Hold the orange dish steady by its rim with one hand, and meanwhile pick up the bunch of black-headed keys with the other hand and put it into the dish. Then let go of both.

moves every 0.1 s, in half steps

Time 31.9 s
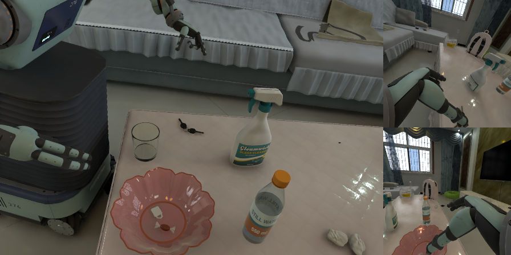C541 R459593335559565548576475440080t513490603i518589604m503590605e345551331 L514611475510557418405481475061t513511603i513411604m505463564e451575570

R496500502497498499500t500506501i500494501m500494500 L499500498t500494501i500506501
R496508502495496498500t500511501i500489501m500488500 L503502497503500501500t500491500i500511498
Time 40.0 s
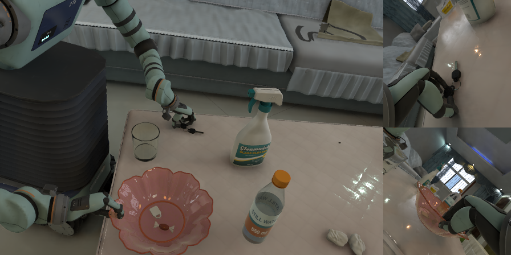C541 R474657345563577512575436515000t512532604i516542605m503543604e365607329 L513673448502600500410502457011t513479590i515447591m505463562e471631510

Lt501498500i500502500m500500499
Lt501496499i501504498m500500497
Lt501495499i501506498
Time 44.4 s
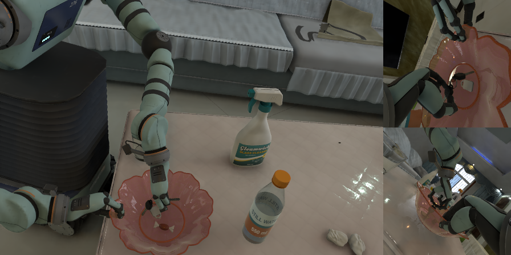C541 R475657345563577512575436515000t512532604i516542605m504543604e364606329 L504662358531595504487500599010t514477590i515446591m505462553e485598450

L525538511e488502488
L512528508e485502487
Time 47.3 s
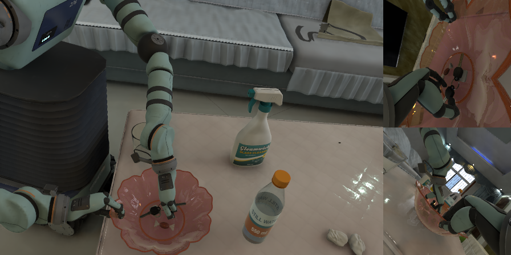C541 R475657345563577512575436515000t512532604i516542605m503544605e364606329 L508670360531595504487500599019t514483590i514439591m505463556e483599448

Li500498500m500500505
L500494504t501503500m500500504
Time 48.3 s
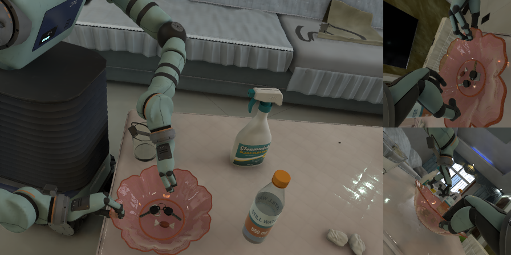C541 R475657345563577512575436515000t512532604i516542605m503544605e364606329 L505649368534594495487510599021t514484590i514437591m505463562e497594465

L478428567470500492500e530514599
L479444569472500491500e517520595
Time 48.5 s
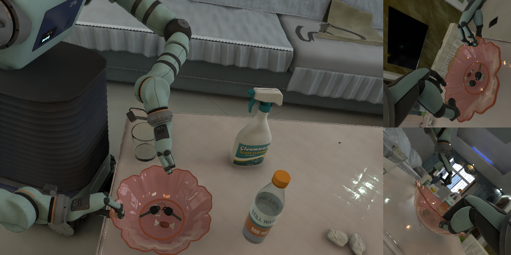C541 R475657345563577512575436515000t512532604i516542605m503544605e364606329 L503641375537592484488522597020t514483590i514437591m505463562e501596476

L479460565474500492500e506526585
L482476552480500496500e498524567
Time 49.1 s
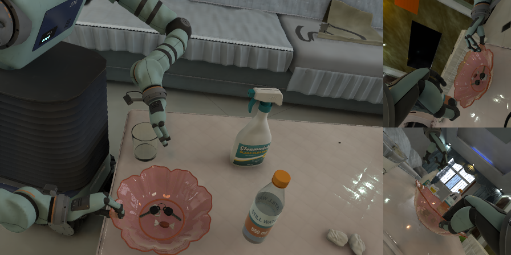C541 R475657345563577512575436515000t512532604i516542605m503544605e364606329 L500635386541586470489537592020t514483590i514437591m505463562e501601492

Rm500495497
hold
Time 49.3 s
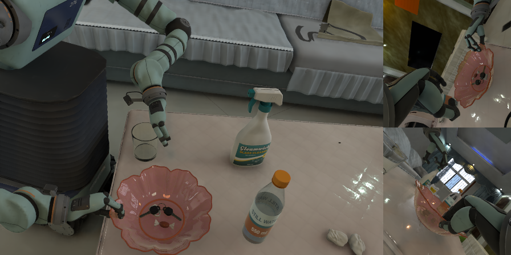C541 R475657345563577512575436515000t512532604i516542605m503543605e364606329 L500635386541586470489537592020t514483590i514437591m505463562e500601492

Rt501508497i500495498m500497499
Rt500501500i500501500m501500500
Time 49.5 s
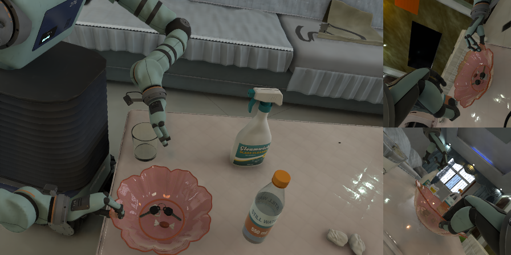C541 R475657345563577512575436515000t512531604i516542605m503543605e364606329 L500636386541586470489537592020t514483590i514437591m505463562e500602492

Rt500499500m500501500
Rt500499500i500502501m500502500
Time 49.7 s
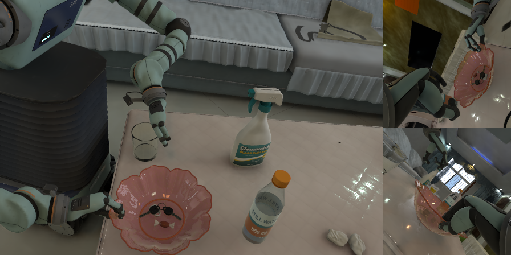C541 R475657345563577512575436515001t511529605i516542605m503544605e364606329 L500636386541586470489537592020t514483590i514437591m505463562e500602492

Rt500499499i499504501m500503500
Rt501498499i499506501m500504500
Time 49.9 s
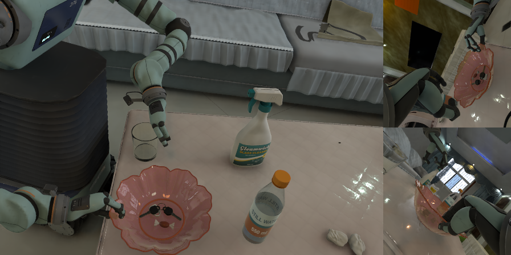C541 R475657345563577512575436515003t511529604i516543606m503546605e364606329 L500636386541586470489537592020t514483590i514437591m505463562e500602492

Rt501492500i499514500m500509500
Rt501487501i501521499m500514501
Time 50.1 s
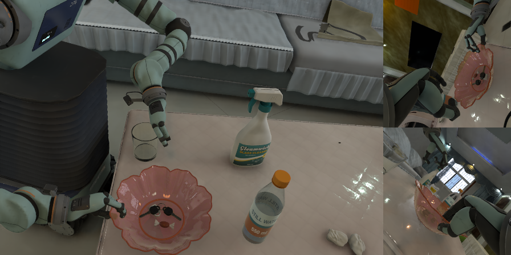C541 R475657345563577512575436515013t512525604i515550607m503551605e364606329 L500636386541586470489537592020t514483590i514437591m505463562e500602492

Rt501484500i502521498m500514500
Rt500483500i502518499m500515500
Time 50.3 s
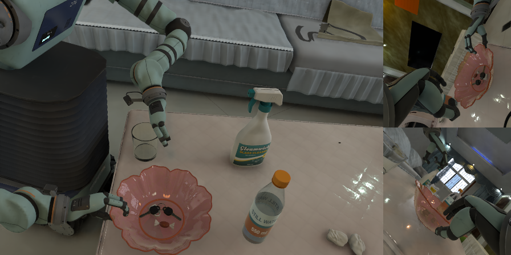C541 R475657345563577512575436515034t512515605i517564605m503560605e364606329 L500636386541586470489537592020t514483590i514437591m505463562e500602492

Rt500489500i501510500m500512500
Rt500495500
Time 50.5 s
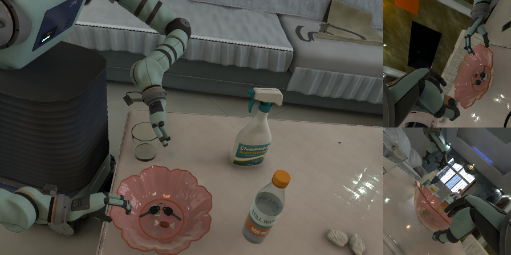C541 R475657345563577512575436515049t512508605i517570605m503568605e364606329 L500636386541586470489537592020t514483590i514437591m505463562e500602492

hold
hold
R496494502
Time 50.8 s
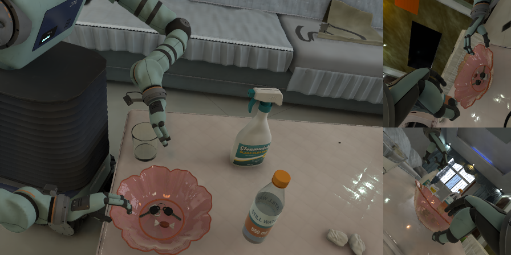C541 R475657345563577512575436515050t512508604i517571605m503570605e364606329 L500636386541586470489537592020t514483590i514437591m505463562e500602492

R494488501
R486478498
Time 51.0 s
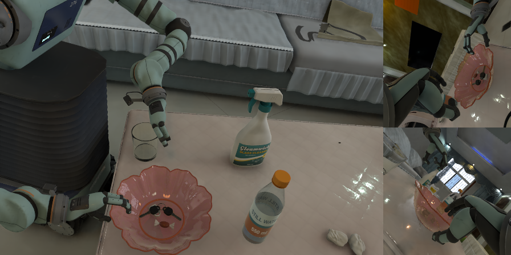C541 R474656345563577512575436515050t512508604i517571605m503570605e364606329 L500636386541586470489537592020t514483590i514437591m505463562e500602492

R477468497
R467452495
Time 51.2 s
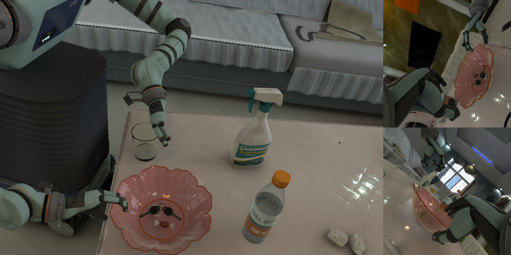C541 R472653345563577512575436515050t512508604i517571605m503570605e361603329 L500636386541586470489537592020t514483590i514437591m505463562e500602492

R456432491
R452424491
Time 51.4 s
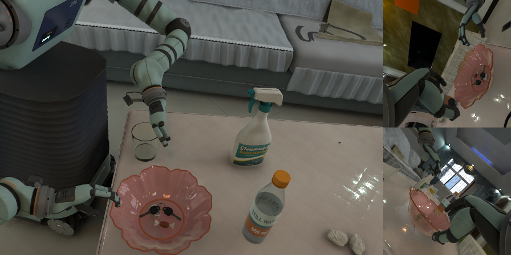C541 R467647344563577512575436515050t512508604i517571605m503570605e357596328 L500636386541586470489537592020t514483590i514437591m505463562e500602492

R455424494
R465438496
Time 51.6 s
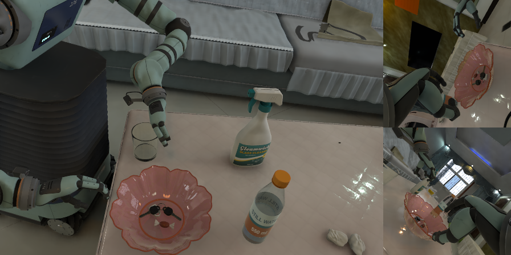C541 R462639343563577512576436515050t512508604i517571605m503570605e352588328 L500636386541586470489537592020t514483590i514437591m505463562e500602492

R477458497
R488476499 L498496501
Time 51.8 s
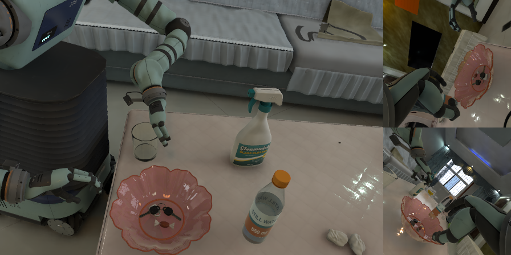C541 R459634342563577512575436515050t512508604i517571605m503570605e349583328 L500636386541586470489537592020t514483590i514437591m505463562e500602492

hold
R498496501
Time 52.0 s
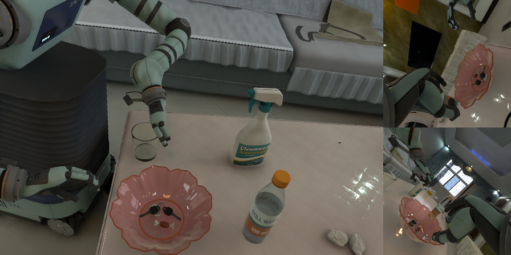C541 R459633342563577512575436515050t512508604i517571605m503570605e349582328 L500635386541586470489537592020t514483590i514437591m505463562e500602492

L499496503
hold
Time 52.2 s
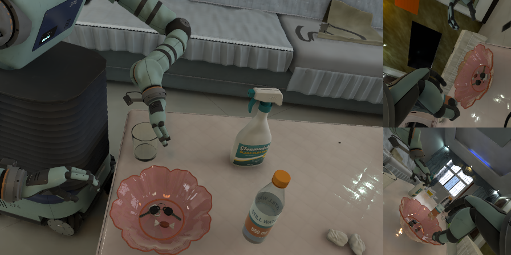C541 R459633342563577512575436515050t512508604i517571605m503570605e349582329 L500635386541586470489537592020t514483590i514437591m505463562e500601492

hold
hold
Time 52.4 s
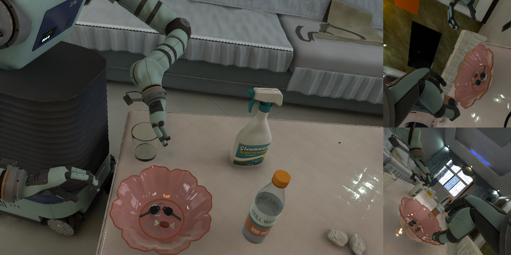C541 R459633342563577512575436515050t512508604i517571605m503570605e349582329 L500635386541586470489537592020t514483590i514437591m505463562e500601492

hold
hold
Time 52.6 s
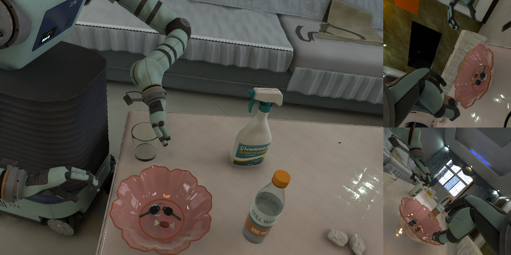C541 R459633342563577512575436515050t512508604i517571605m503570605e349582329 L500635386541586470489537592020t514483590i514437591m505463562e500601492

hold
hold
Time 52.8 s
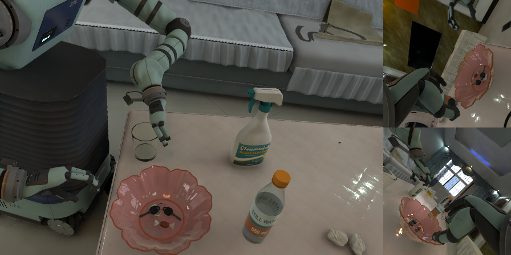C541 R459633342563577512575436515050t512508604i517571605m503570605e349582329 L500635387541586470489537592020t514483590i514437591m505463562e500601492

done
